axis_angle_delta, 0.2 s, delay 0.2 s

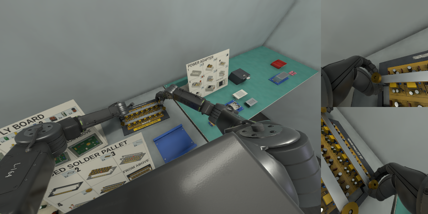R 574 -224 846, -2 -1 -100, 95 33 -2, 19, tips 11 25 103, 20 56 104, 5 58 104, -8 33 50, -18 33 45. L 572 77 848, 0 -1 -100, -85 -53 1, 33, tips 12 -16 104, 20 -62 105, 6 -63 105, -9 -34 53, -18 -33 48. Base. Camera 120 -30 1498, 52 -23 -83, -40 -92 0

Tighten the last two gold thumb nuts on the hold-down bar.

right position: 0.2 -0.1 0.1; rotation: 0.00 -0.03 -1.00 53.7; gripper: 0.5; thumb: 0.4 0.9 -0.2; index: -0.1 -0.4 -0.1; middle: 0.0 -0.7 -0.2; ring: 0.0 0.1 -0.2; little: 0.0 0.0 -0.1
left position: -0.1 -0.1 0.0; rotation: 0.03 0.00 1.00 35.2; gripper: 3.4; thumb: 0.0 0.0 0.0; index: 0.0 0.0 0.0; middle: 0.0 0.0 0.0; ring: 0.0 0.0 0.2; little: 0.0 0.0 0.1
base: 0.0 0.0 0.0
